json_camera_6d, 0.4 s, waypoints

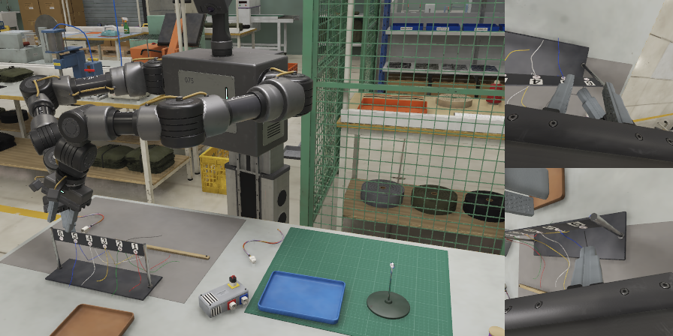R -495 177 1266, 27 93 -26, -91 33 23, 0. L -487 137 1180, -35 84 42, -89 -44 14, 44. Base. Camera 1537, -3 -92 -38
{"right": {"position": [-0.495, 0.177, 1.266], "rotation": [-0.303, -0.179, -0.936, -0.914, 0.334, 0.232], "gripper": 0.000}, "left": {"position": [-0.487, 0.137, 1.180], "rotation": [-0.303, 0.328, -0.895, -0.887, -0.440, 0.139], "gripper": 0.044}, "base": [0.000, 0.000, 0.000]}

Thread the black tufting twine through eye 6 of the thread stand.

{"right": {"position": [-0.497, 0.177, 1.264], "rotation": [-0.304, -0.179, -0.936, -0.914, 0.333, 0.233], "gripper": 0.000}, "left": {"position": [-0.487, 0.137, 1.180], "rotation": [-0.303, 0.328, -0.895, -0.887, -0.440, 0.139], "gripper": 0.044}, "base": [0.000, 0.000, 0.000]}
